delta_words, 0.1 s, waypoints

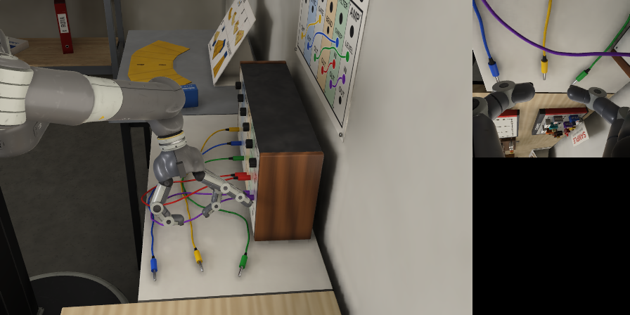R -75 740 825, 26 92 -30, 94 -17 29, 42, tips 0 -34 158, 30 125 157, 0 32 160, -30 124 157. Camera 835, 2 57 82, 100 -3 0

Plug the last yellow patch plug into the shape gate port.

R right 14 down 28 near 28 cw 4t500500500i500500500m500500500r500500500
